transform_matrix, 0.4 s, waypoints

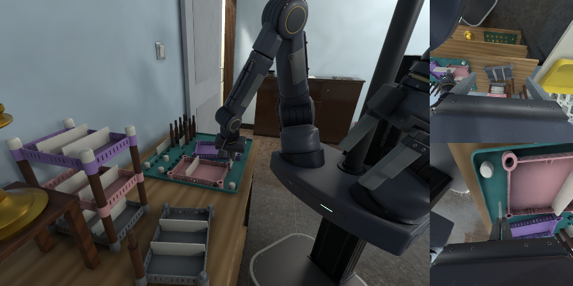R 276 -300 858, -31 -31 -90, 71 -71 0, 3. L 336 158 1104, 29 -29 -91, 71 70 0, 110. Base. Camera 683 299 1273, -43 -79 -43, -88 48 0
right matrix: 0.636 0.708 -0.307 0.276 0.636 -0.706 -0.311 -0.300 -0.437 0.002 -0.899 0.858; gripper: 0.003
left matrix: -0.641 0.711 0.287 0.336 0.648 0.703 -0.294 0.158 -0.411 -0.002 -0.912 1.104; gripper: 0.110
base: 0.000 0.000 0.000

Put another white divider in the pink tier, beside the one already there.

right matrix: 0.644 0.697 -0.314 0.370 0.627 -0.717 -0.304 -0.324 -0.438 -0.001 -0.899 0.854; gripper: 0.000
left matrix: -0.642 0.711 0.287 0.337 0.648 0.703 -0.293 0.157 -0.410 -0.002 -0.912 1.103
